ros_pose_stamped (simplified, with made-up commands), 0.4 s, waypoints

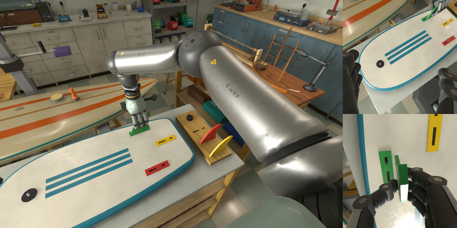R 645 -140 110, -10 -1 -100, -100 -1 10, 1, tips 0 -9 145, 23 9 147, 0 9 147, -23 9 147. L 431 252 370, 53 -34 -78, -59 -80 -6, 126, tips 0 76 145, 23 -74 147, 0 -74 147, -23 -74 147. Base. Head -27 43. Camera 128 -37 653, 65 -33 -69, -45 -89 0
right_pose: {position: {x: 0.6452, y: -0.1401, z: 0.1104}, orientation: {x: 0.710, y: -0.702, z: -0.032, w: 0.037}}
right_gripper: {position: 0.0006}
right_thumb: {thumb_x: 0.0000, thumb_y: -0.0093, thumb_z: 0.1448}
right_index: {index_x: 0.0230, index_y: 0.0091, index_z: 0.1466}
right_middle: {middle_x: 0.0000, middle_y: 0.0090, middle_z: 0.1466}
right_ring: {ring_x: -0.0230, ring_y: 0.0090, ring_z: 0.1466}
left_pose: {position: {x: 0.4312, y: 0.2515, z: 0.3703}, orientation: {x: 0.892, y: -0.304, z: 0.324, w: 0.079}}
left_gripper: {position: 0.1261}
left_thumb: {thumb_x: 0.0000, thumb_y: 0.0757, thumb_z: 0.1449}
left_index: {index_x: 0.0230, index_y: -0.0741, index_z: 0.1465}
left_middle: {middle_x: 0.0000, middle_y: -0.0741, middle_z: 0.1465}
left_ring: {ring_x: -0.0230, ring_y: -0.0741, ring_z: 0.1465}
base: {forward: 0.0000, left: 0.0000, turn_left: 0.000}
head: {pan: -0.470, tilt: 0.758}

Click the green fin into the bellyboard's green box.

right_pose: {position: {x: 0.6684, y: -0.1385, z: 0.1004}, orientation: {x: 0.705, y: -0.707, z: -0.036, w: 0.042}}
right_gripper: {position: 0.0000}
right_thumb: {thumb_x: 0.0000, thumb_y: 0.0208, thumb_z: 0.1253}
right_index: {index_x: 0.0230, index_y: -0.0071, index_z: 0.1389}
right_middle: {middle_x: 0.0000, middle_y: -0.0072, middle_z: 0.1389}
right_ring: {ring_x: -0.0230, ring_y: -0.0072, ring_z: 0.1389}
left_pose: {position: {x: 0.4321, y: 0.2533, z: 0.3703}, orientation: {x: 0.892, y: -0.304, z: 0.324, w: 0.079}}
base: {forward: -0.0004, left: -0.0007, turn_left: 0.000}
head: {pan: -0.468, tilt: 0.758}
